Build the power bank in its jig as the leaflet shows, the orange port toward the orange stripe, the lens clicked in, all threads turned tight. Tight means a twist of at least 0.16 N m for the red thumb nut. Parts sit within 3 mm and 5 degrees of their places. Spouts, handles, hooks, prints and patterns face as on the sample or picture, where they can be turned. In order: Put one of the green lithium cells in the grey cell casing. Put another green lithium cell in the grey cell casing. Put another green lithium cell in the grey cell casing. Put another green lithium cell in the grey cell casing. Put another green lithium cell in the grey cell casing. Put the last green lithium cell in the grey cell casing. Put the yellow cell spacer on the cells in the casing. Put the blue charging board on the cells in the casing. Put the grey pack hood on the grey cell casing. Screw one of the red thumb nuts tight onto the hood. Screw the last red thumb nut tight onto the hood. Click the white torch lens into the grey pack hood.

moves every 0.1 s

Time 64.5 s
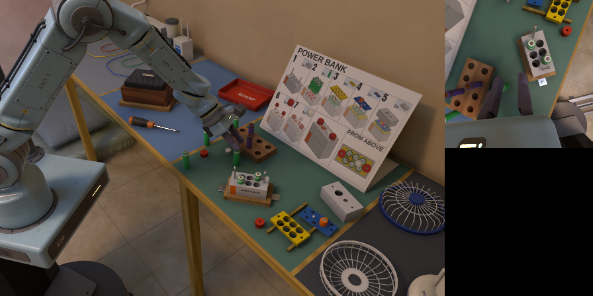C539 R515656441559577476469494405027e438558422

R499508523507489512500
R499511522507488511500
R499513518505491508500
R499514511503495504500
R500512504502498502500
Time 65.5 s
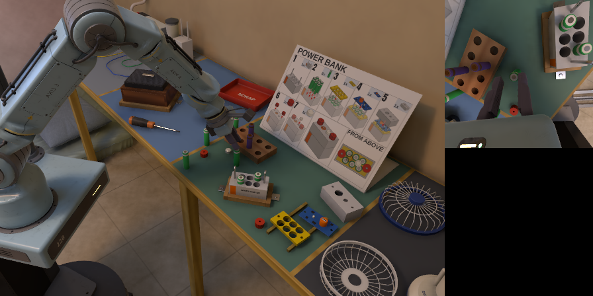C539 R515664451548587493486500401027e445562417

R504510500501500505500
R503512500500500504500
R501512501
R501509501500500500494
R500504501
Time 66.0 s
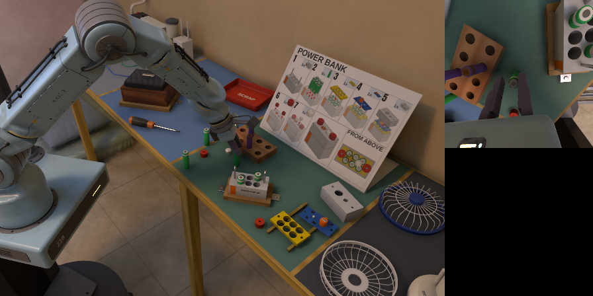C539 R516669451544590493485500401025e449567416

R500502501
R500500501
hold
R500500500500500500494
R500500500
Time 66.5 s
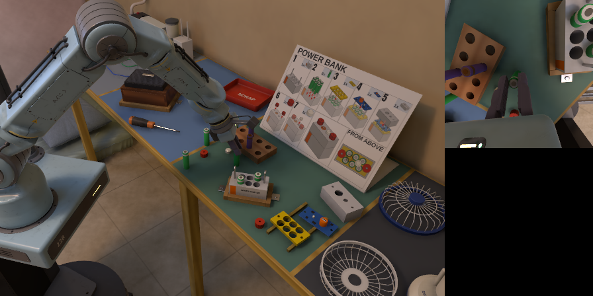C539 R516670451544589493485500401017e449567417

R500499500
R500493500
R500484499500499500497
R501473496500497501497
R502466492500493501500
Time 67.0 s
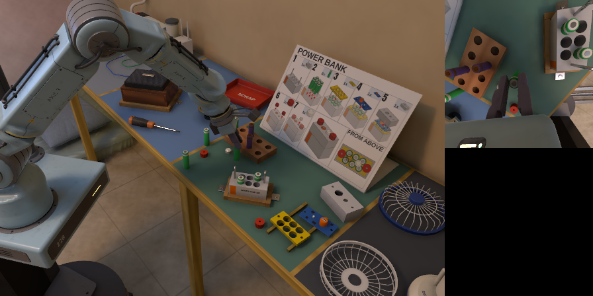C539 R517661450544590495489500401017e447564414

R502469487500489501500
R503478483500485502500
R504487481500483502500
R504493481500483501500
R503497482500483501500
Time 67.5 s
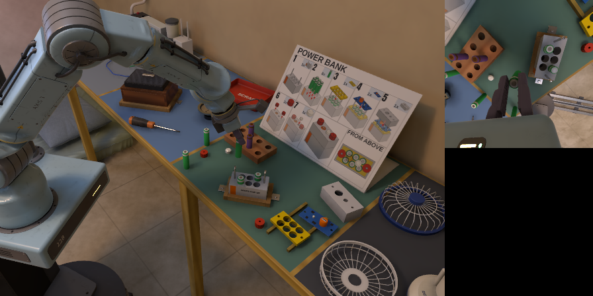C539 R518652441541591507518499402017e443560398

R504499481500482500500
R504501481501483500500
R503502481501483500500e503513462
R504503481501483499500e504517459
R503505482500484498500e504521459
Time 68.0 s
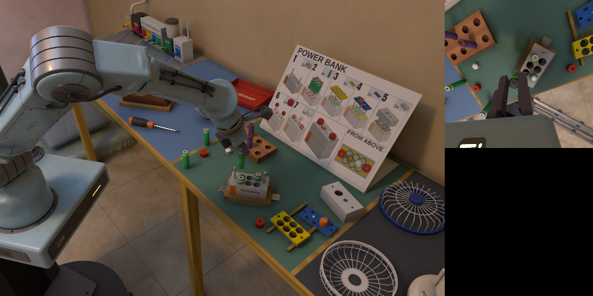C539 R520653431538590521548500412017e444566379

R503508487500488498500e505520467
R502509492501492499500e505516479
Re503509490
hold
hold
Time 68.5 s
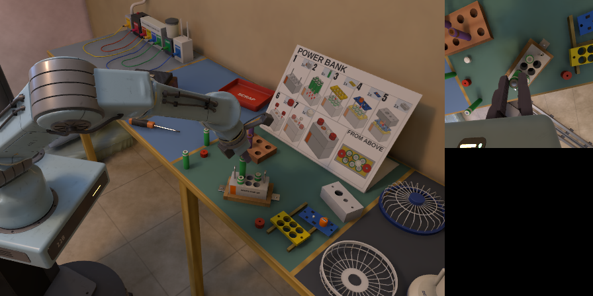C539 R521655427537589525556500417017e445573368

R500500500
R500501500
R499503500
R499504500
R500506500
R500508500
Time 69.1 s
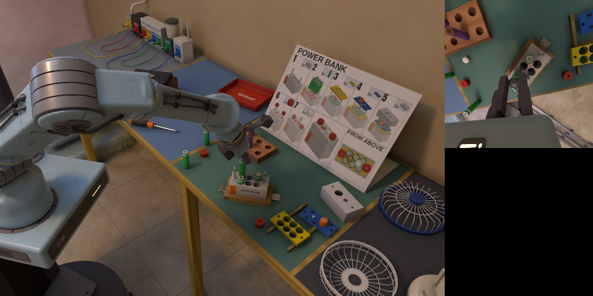C539 R521657427537590525556500417017e446573369

R500512500
R500515500
R500519500
R500520500
R500515499
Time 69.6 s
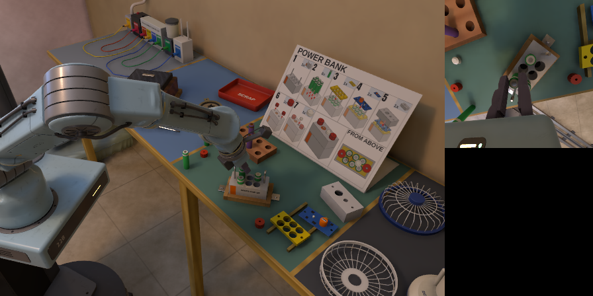C539 R521666427537589525556500417017e449576370

R499510500
hold
R500501500
hold
hold
R500500500500500500503
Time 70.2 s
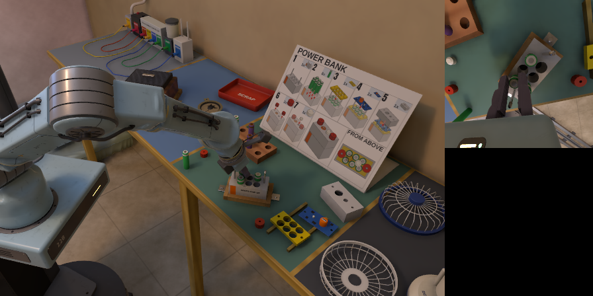C539 R521668427537590525556500417017e450577370

hold
hold
hold
R500497499
R500491499
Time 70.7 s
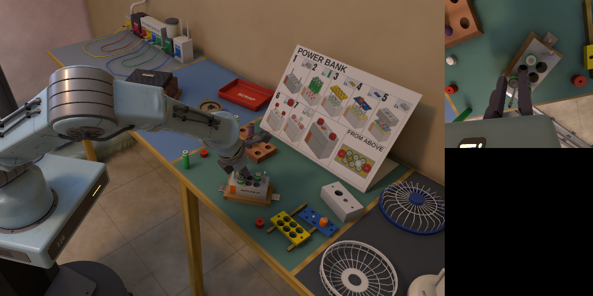C539 R521668427537590525556500417020e450577370

R500485500
R500480501
R497477502500501500507
R486478507500505498500
R474483512500508497500
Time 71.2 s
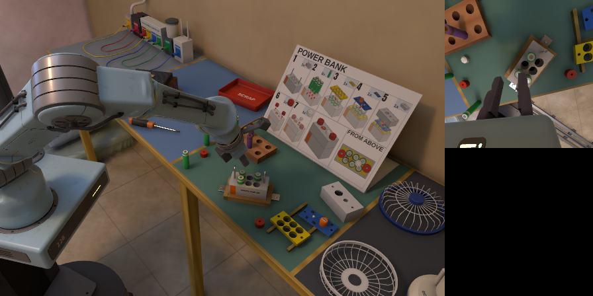C539 R518658428539589524554499416027e444570371

R469489515501509496500
R471495514501509496500
R472498513501508497500
R474499512501507497500
R476500510502507498500
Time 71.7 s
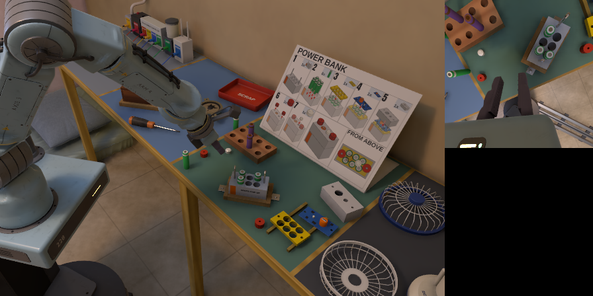C539 R503655436548586519540497409027e432553390

R477500510502507498500e488489516
R477501509501507497500e494496501
R473503512501508496500e499500494
R467504517502510495500e501502497
R465508517503510495500e507504503
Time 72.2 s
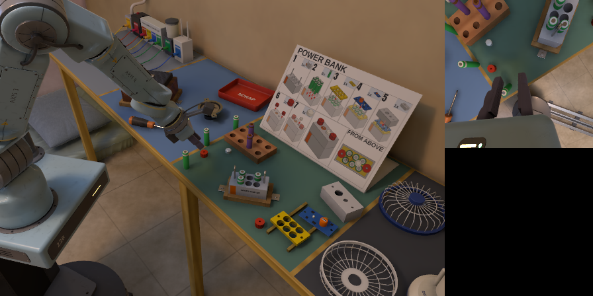C539 R488656442556582513526498404027e429551393

R468515516503509495500e515509507
R477518511502506496500e520513508
R488517506501503498500e519514506
R496511502
R499506500
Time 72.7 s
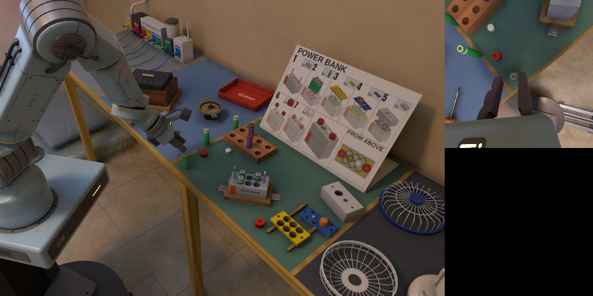C539 R478663447561578511517500401027e437556396

hold
R500500500
hold
R500503501
R501509501500501500500
R501514501
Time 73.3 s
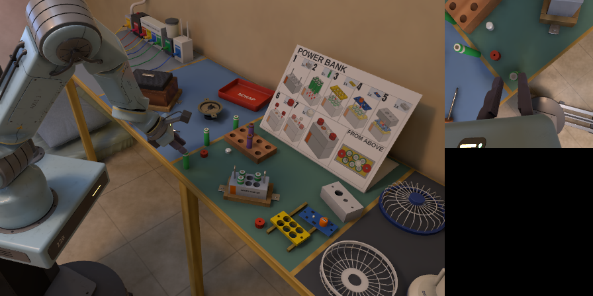C539 R478665448561578510516500401027e440558396

R500514501
R500510501500500500494
R500504502
hold
hold
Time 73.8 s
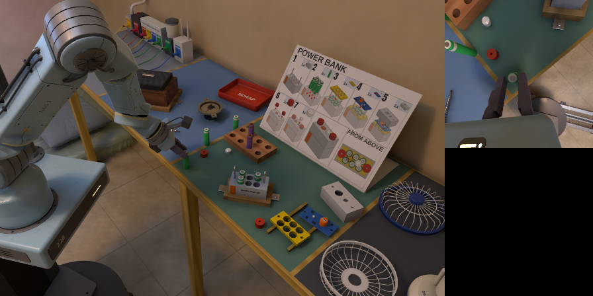C539 R478670448561578510516500401021e444562398

R500500500500500500494
hold
R500500500500500500496
Re496496507
Re492491515
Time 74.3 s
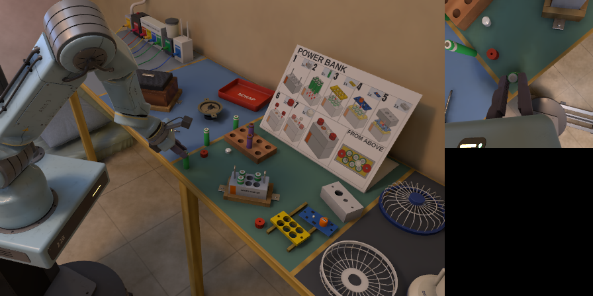C539 R478670448561578510516500401017e444561399

Re489489519
Re489490519
Re489491518
Re490492518
R500499500e490492517
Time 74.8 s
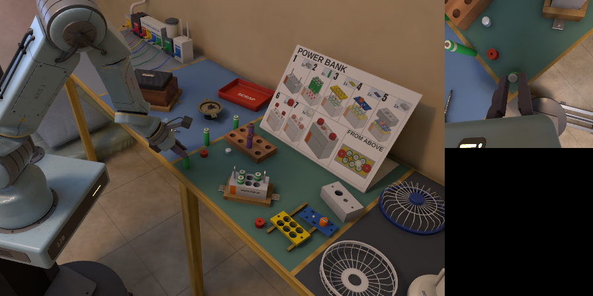C539 R478670448561578510516500401017e438556409

R500492500e486490510
R500483499e479485502
R503470497
R507460496500498500500
R514457492500496501500
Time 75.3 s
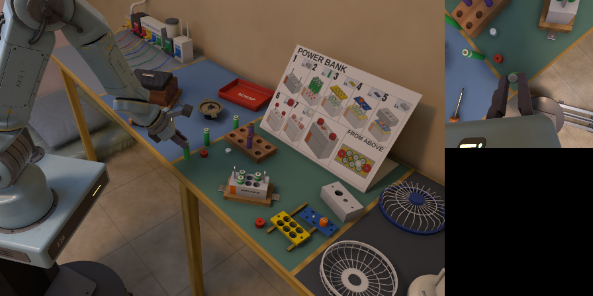C539 R479658448561578511518500402017e423546410

R524459486500494501500
R533466481500491501500
R539475478500489501500
R543486476500487501500
R545493475500487501500
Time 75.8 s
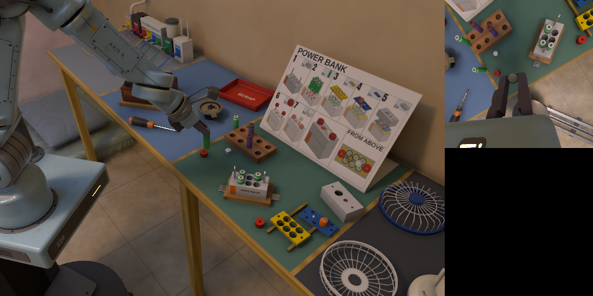C539 R497642437557579521535500406017e415542407

R546498473500487500500
R545502474500487499500
R544508474500487499500e535521482
R543513475501488499500
R535522480501490499500
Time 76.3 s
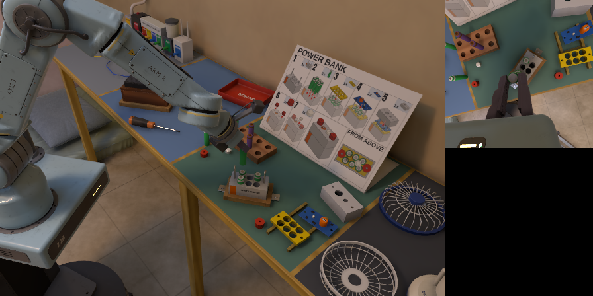C539 R519643424551579533555500416017e432552399

R525528484501493499500
R514526493500496499500
R505520498
R500510500
hold
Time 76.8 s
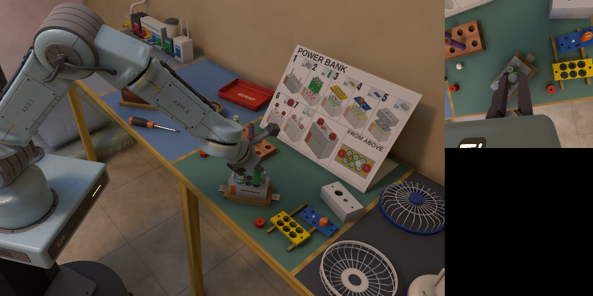C539 R529656419549579538562499421017e443561392

hold
hold
R500502501
R500505501
R500506501501500500500
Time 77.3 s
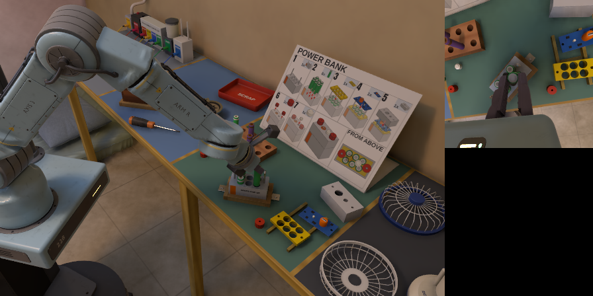C539 R529657419549579538562499421017e443562391

R500507500
R500512499
R500517500
R500519500
R500519500
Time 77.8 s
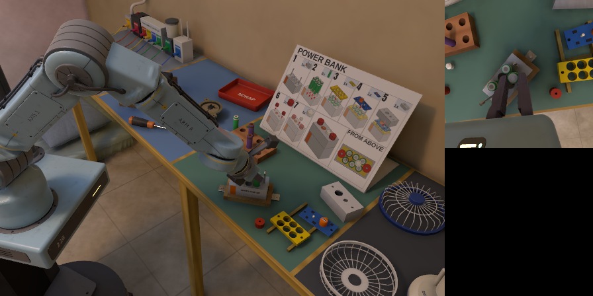C539 R529664419549578538562500421017e447566387

R500515500
R500509500
hold
R500501500
hold
hold
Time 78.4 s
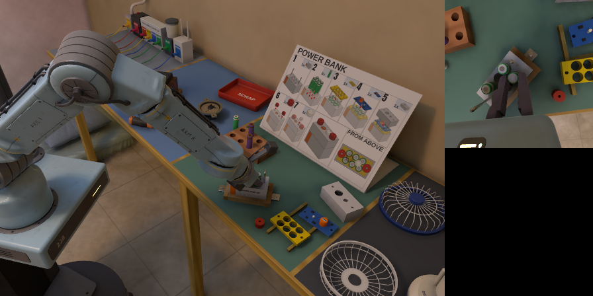C539 R529669419549578538562500421017e449570384

R500500500500500500510
R500500500500500500503
R500499500
R500498500
R500494500
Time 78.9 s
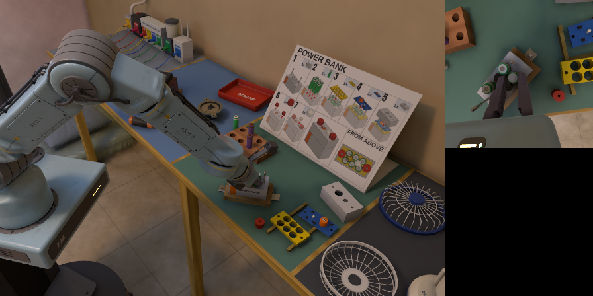C539 R529668419549578538562500421020e449569384

R500488501
R495484509500502501500
R486484522499505502500
R478487534499508502500
R474492540499511502500
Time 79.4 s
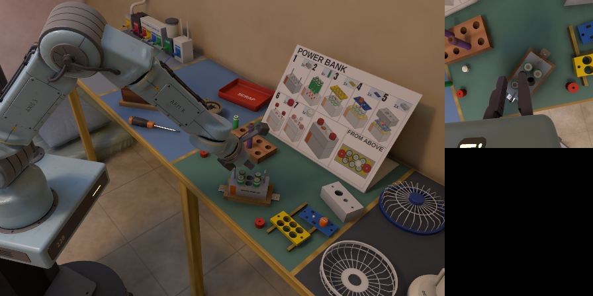C539 R522661430550580533554501416020e443562393

R473496543499512502507
R472498546499511502500
R472499544499511501500
R472500544499512501500
R472501544499512501500
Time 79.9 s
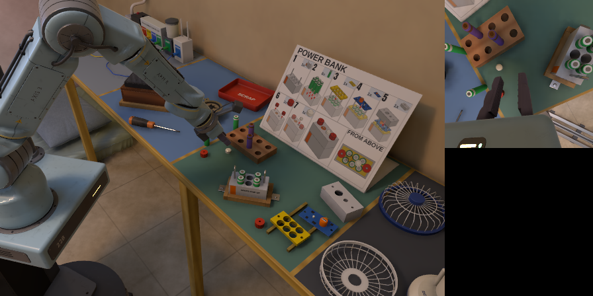C539 R507660454554582520534501406027e439557405

R472501545499511500500
R474502542499511500500
R475503540500510500500
R480506532500508500500
R488508520500505499500
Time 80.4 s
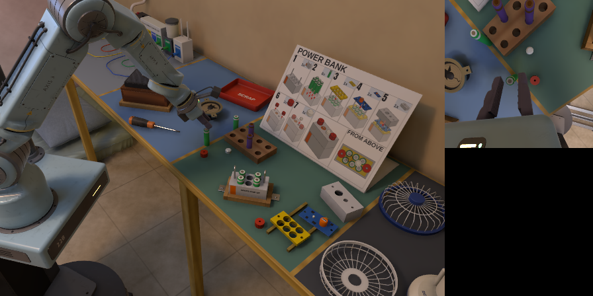C539 R494662474557582510517500401027e438558421

R495507509
R498503503500501500500
R499500500
hold
hold
R500506501
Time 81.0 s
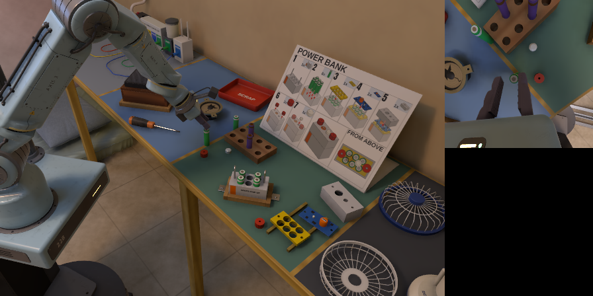C539 R493663476557581509515500401027e439559424

R500513502
R500515502
R500513501500499500494
R499507501
R500503501
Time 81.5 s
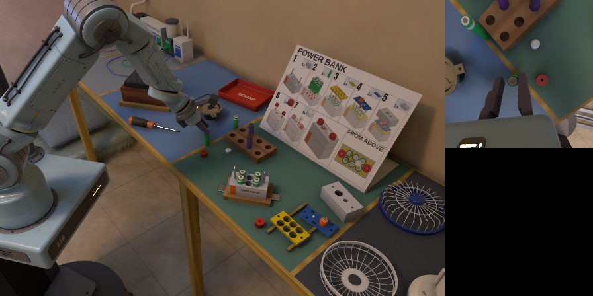C539 R493669476557582509516500401025e443563426

hold
hold
R500500500500500500494
hold
R500498500500500500496
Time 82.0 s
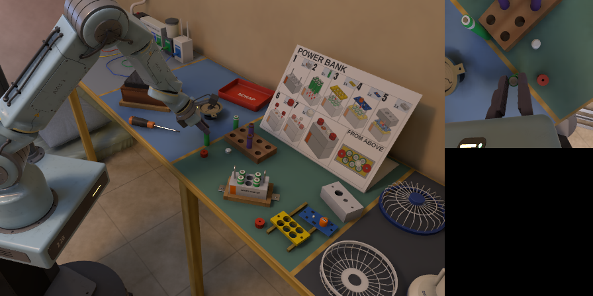C539 R493669477557581509516500401017e443563426

R500492500
R500484499
R502472496500501500500
R504462492500502500500
R509458483500503501500
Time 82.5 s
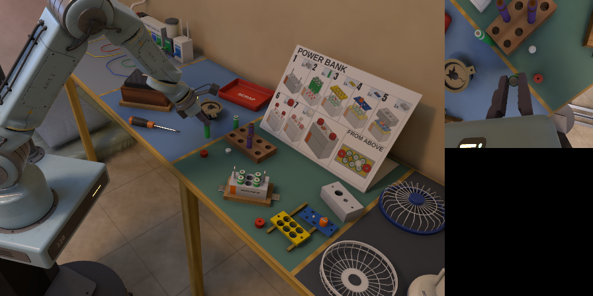C539 R494658475557581508515500401017e436556423

R514462474500505501500
R519471464500506500500
R522479459500507500500
R524487455500508500500
R524494455500508500500
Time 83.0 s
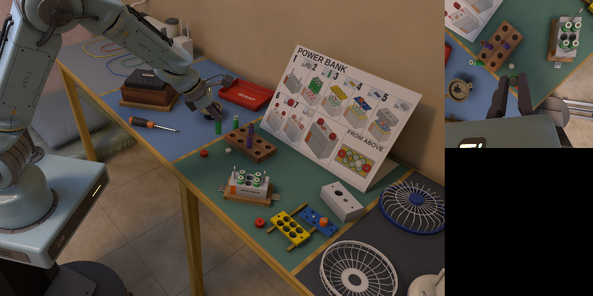C539 R504644455557582502504500400017e428550411

R524497454500507500500
R524500454500507500500
R524502454500508500500
R524504455500508500500
R522509457499507499500
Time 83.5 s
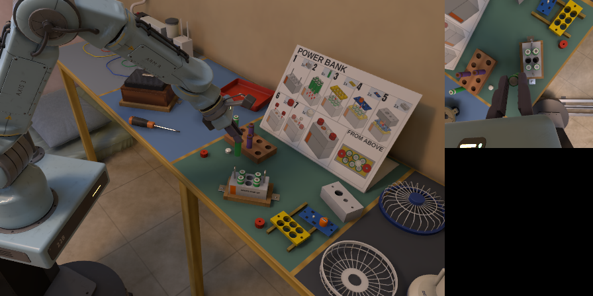C539 R517644430557582494489500401017e432552402

R519514463499506499500e514510486
R512519478
R505520490500502500500
R501518499
R500515500
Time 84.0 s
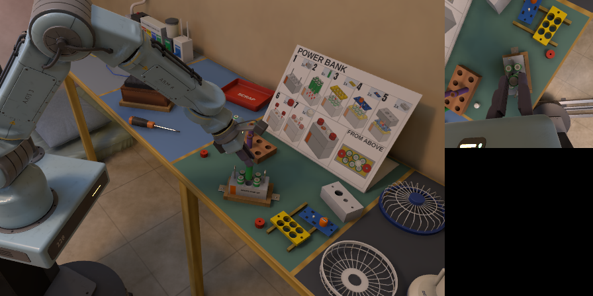C539 R523652420557582490483500401017e439557399

R500509500
hold
hold
R500502500501499500500
R500504500
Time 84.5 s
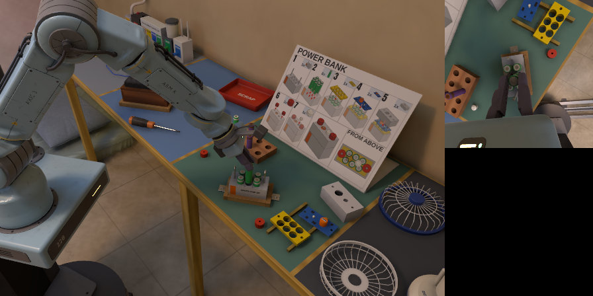C539 R523656420557582490483500401017e440558399

R500506500
R500508500
R500512500
R499516500
R499519500
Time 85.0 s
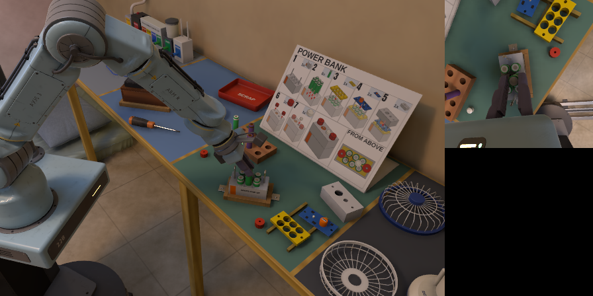C539 R523660420557582491484500401017e443560400

R500520500
R500515500
R500509500
R500504500
hold
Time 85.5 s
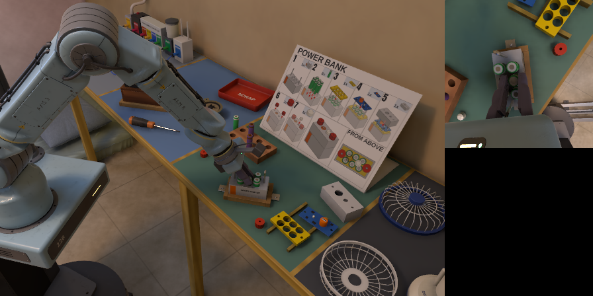C539 R523668420557582491484500401017e447564400

hold
R500500500500500500510
R500500500500500500503
hold
R500499500
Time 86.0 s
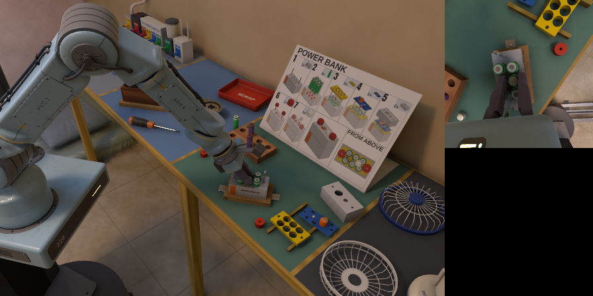C539 R523668420557582491484500401020e447564400

R500497499
R500491499
R500486502
R499483513
R497485526500500501500
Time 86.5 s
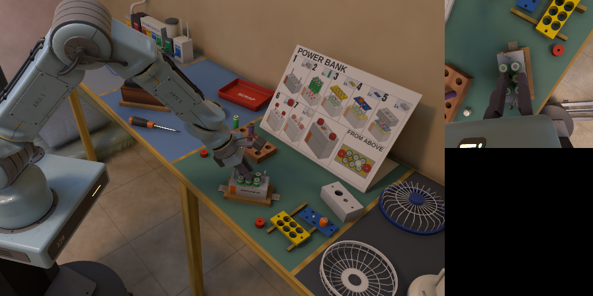C539 R523664420557582491484500401020e444561402

R496489539
R496493547500501502507
R496497552
R495499552500500502500
R495499551500500502500
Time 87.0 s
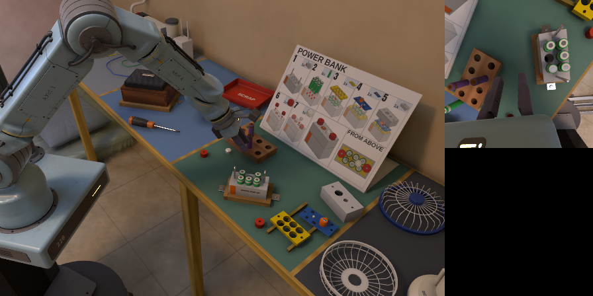C539 R520660446554583491483500401027e445562414

R495499551e507511523
R495500551501500501500e507512524
R496501551501500502500e506513527
R496501552500500502500e506515530
R495502551e506516530
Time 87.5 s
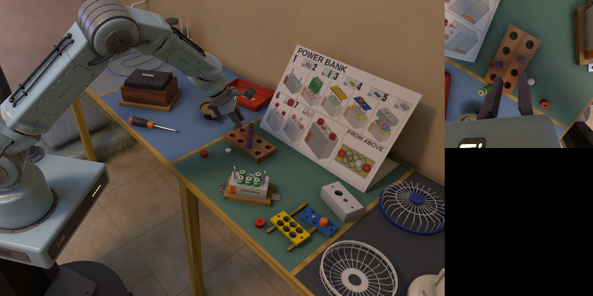C539 R518660474551585491483500402027e448569428

R495503547500501501500
R496505541
R498507529501500501500
R499507516
R500504506
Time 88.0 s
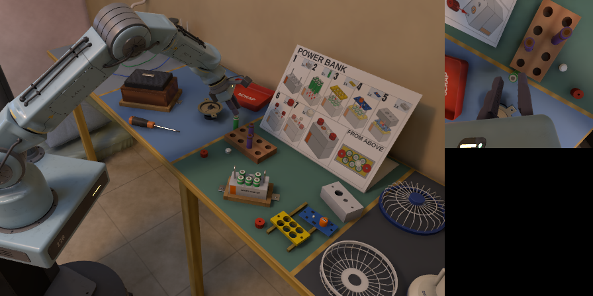C539 R516662493549586491482500402027e450576440

R499502502
hold
hold
hold
hold
R501506500
